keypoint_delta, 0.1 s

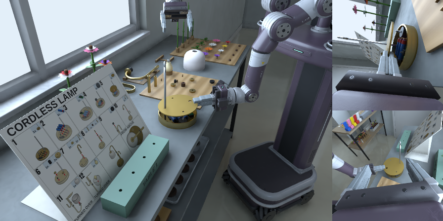R 45 299 1055, 9 49 -87, -100 1 -9, 94. L 121 552 907, -98 9 -17, 9 100 1, 4. Base. Camera 1421, 0 55 84, 100 0 0

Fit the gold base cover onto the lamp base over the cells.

R500500500 L501506497499496502500505502 B500500500
